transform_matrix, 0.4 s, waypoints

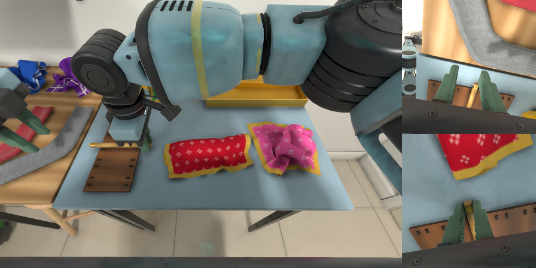R 463 133 20, -1 1 -100, -100 0 1, 15. L 431 330 89, 1 -1 -100, 100 0 1, 32. Base. Head 0 54. Camera 244 0 366, 58 0 -81, 0 -100 0
right matrix: 0.000 -1.000 -0.011 0.463 -1.000 0.000 0.007 0.133 -0.007 0.011 -1.000 0.020; gripper: 0.015
left matrix: -0.002 1.000 0.006 0.431 1.000 0.002 -0.008 0.330 -0.008 0.006 -1.000 0.089; gripper: 0.032
base: 0.000 0.000 0.000
head: 0.002 0.950

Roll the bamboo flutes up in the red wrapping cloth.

right matrix: 0.000 -1.000 -0.011 0.463 -1.000 0.000 0.007 0.133 -0.007 0.011 -1.000 0.023; gripper: 0.022
